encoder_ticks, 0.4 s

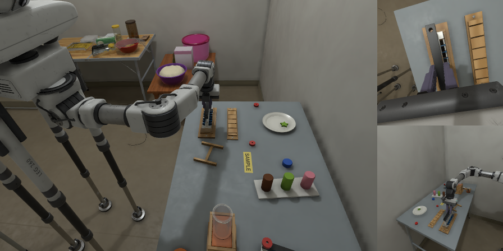R joints 7 97 -95 101 -82 69 -10, 598 405 109, -6 24 -97, 98 22 -1, 17. Torso joints 622. Base. Camera 859 -423 736, -31 69 -65, 94 34 -9
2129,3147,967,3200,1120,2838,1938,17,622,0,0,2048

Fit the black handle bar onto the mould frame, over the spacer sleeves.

2126,3141,960,3198,1113,2833,1939,0,622,0,0,2048
